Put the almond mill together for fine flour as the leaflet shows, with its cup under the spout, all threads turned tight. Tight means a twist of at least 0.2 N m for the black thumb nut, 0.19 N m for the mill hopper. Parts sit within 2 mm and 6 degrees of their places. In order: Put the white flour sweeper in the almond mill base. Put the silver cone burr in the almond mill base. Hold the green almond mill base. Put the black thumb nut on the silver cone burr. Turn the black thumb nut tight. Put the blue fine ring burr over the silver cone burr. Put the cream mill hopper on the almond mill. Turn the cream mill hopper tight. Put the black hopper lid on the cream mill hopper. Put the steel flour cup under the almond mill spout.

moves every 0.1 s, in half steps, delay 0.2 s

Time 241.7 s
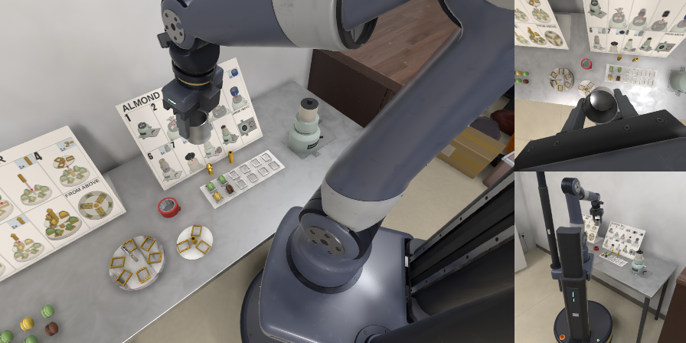C552 R469595354477596513550501587052e542508298

R607474521500482498500
R605478527500480498500
R602484536500480498500
R601488544500482498500
R600494552500482498500
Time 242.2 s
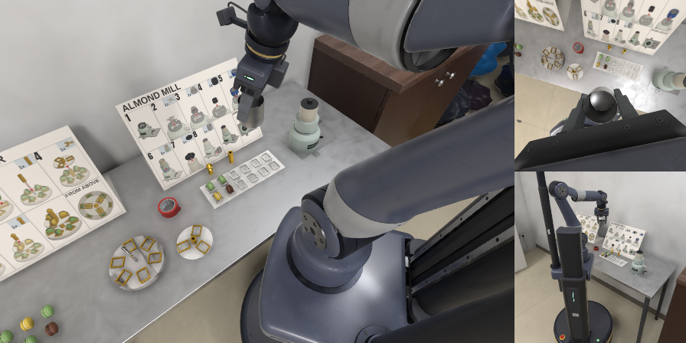C552 R497588359475596508533500594052e547512280

R597500558500482498500
R591506565500482498500
R588510571502482498500
R584516578502480498500
R579522578500482498500
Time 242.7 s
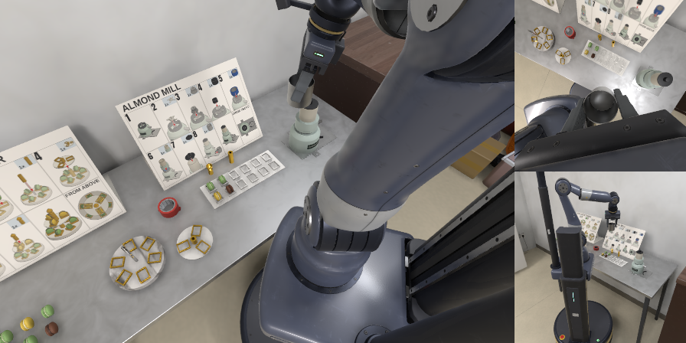C552 R523588373474596504516500599052e535510287

R573530583500482498500
R567534586500482498500
R563542588500480498500
R555546587502482500500
R551552587502482500500
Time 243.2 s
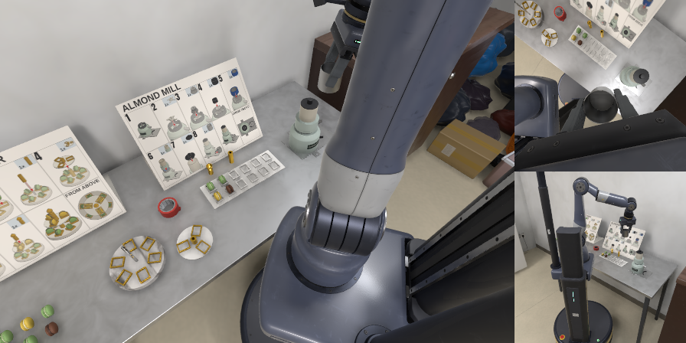C552 R543595394474597499498501600052e537509315

R547558586502482498500
R541564584502482498500
R537568583500482500500
R532574579500482500500
R528580576502480500500
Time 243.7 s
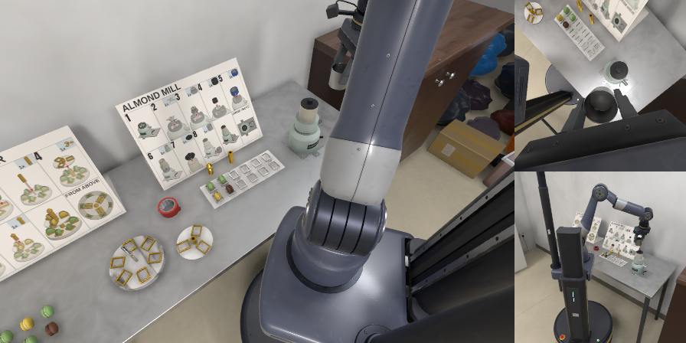C552 R555610417475597495480500598052e546518343

R523584568502480498500
R521590564502482498500
R516596559502482500500
R513600551502482500500
R510604541500482500500
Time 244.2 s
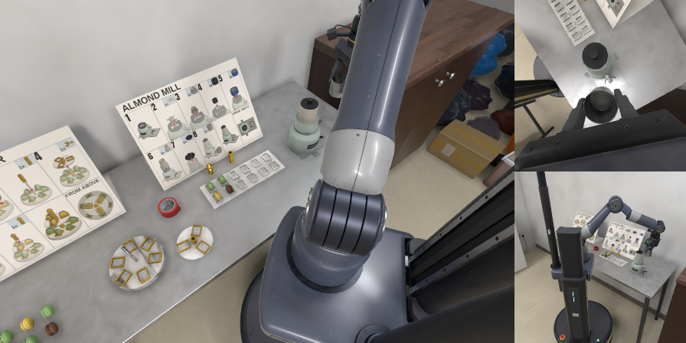C552 R562632436476597490463500593052e554536367

R510608535500482500500
R507608527502482500500
R504608520502480498500
R501602512502482498500
R501592506502486500500
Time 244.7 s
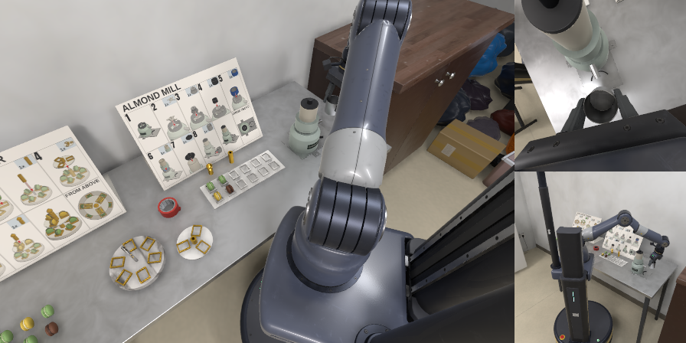C552 R565660446478596486447500585052e557559382

R494566499
R487542489500498500500
R480522484
R476510480
R474500481
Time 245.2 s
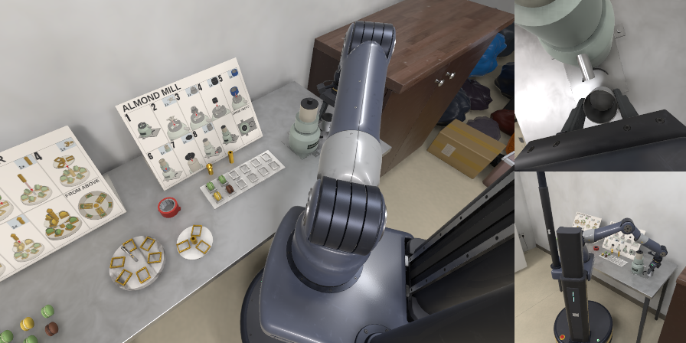C552 R563679446479597484440500580052e557573388

R478498482
R487498487
hold
R498498498
hold
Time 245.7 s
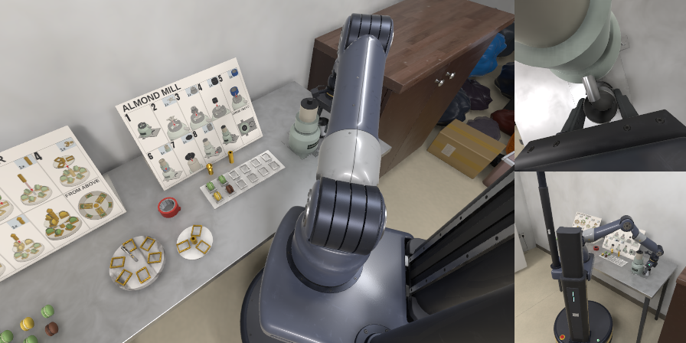C552 R558680442479597484440500580052e555569388

hold
hold
R498498496
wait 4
R498498498
hold
hold
hold
R500498496
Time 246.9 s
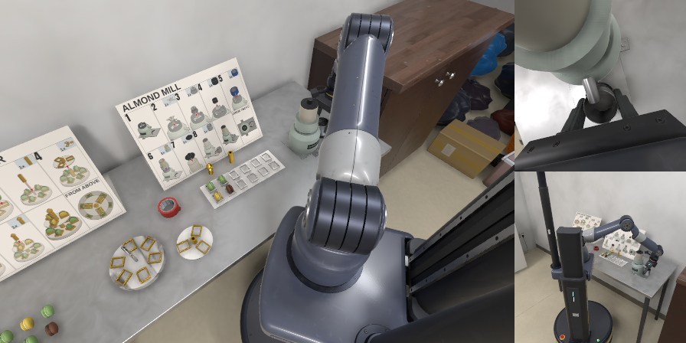C552 R558680441479597484440500580052e555569387

R497500492
R495500492
R495498494
R496498496
R496498496
R496498496
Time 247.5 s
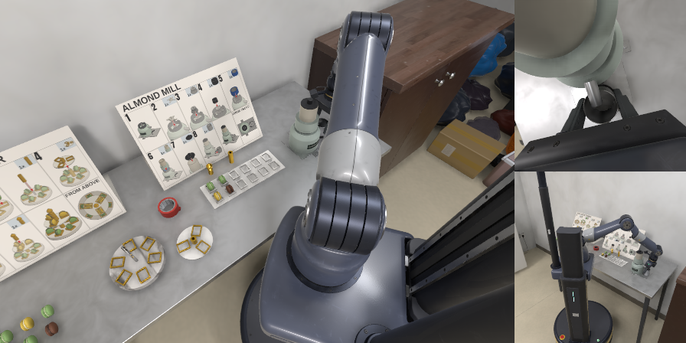C552 R557680440479597484440500580052e554568387

R495498494
R500498498500500500500
hold
hold
hold
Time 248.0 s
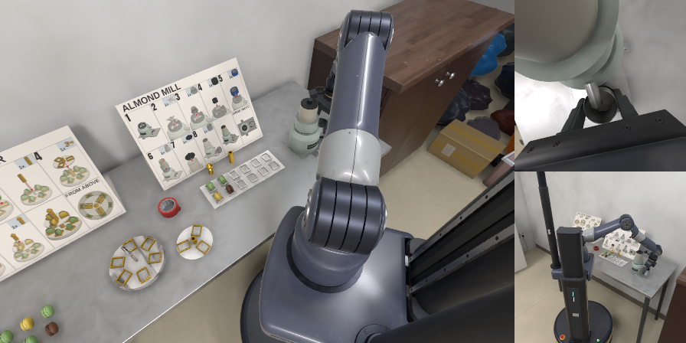C552 R557680440480597485440500580052e554567387

hold
hold
R500502498
R500506498
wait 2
R500502498500500500521
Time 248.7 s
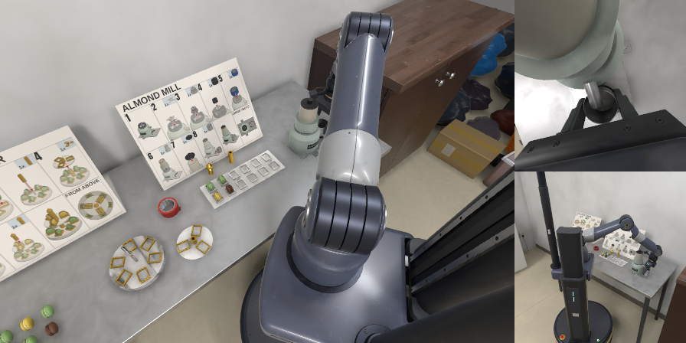C552 R557681440479597484440500580051e554568387

hold
hold
hold
hold
hold
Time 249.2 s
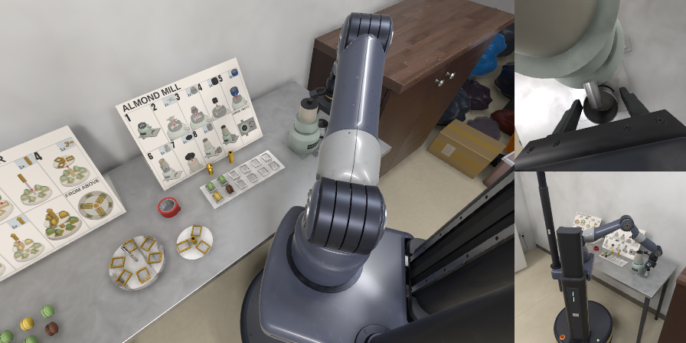C552 R557681440479597484440500580072e554569387

R500494500
R504474502
R511450505
R515426510
R518406514
R520402514
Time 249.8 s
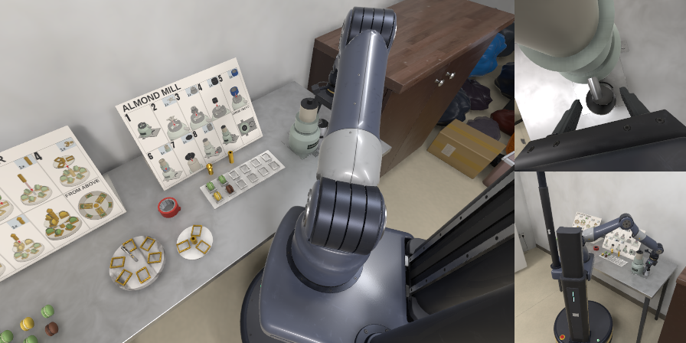C552 R558674441479597484440500580072e555566386

R520406514
R515424510
R511446505
R504470502
R500490500
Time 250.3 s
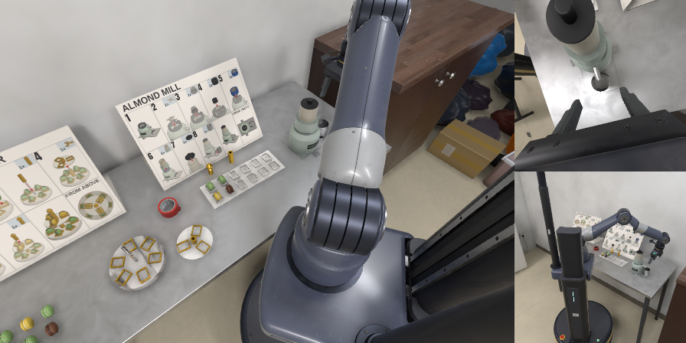C552 R563651445479597484440500580072e555556382

hold
hold
hold
hold
hold
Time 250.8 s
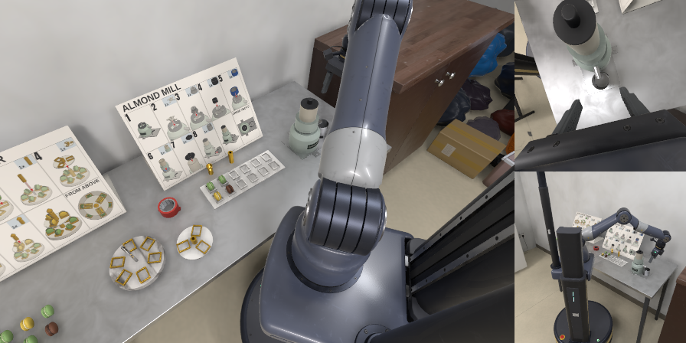C552 R564649446479597484440500580072e556555381

hold
hold
hold
hold
hold
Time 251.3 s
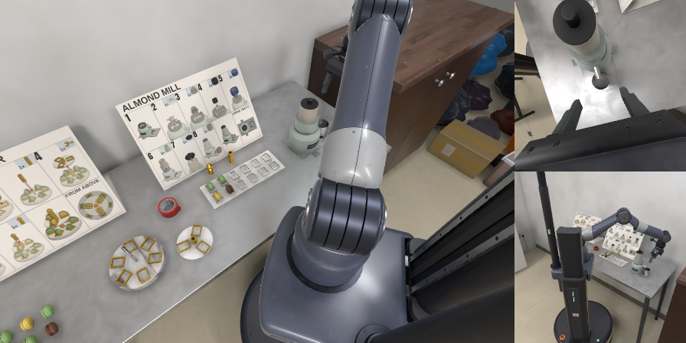C552 R564649446479597484440500580072e556555381

done
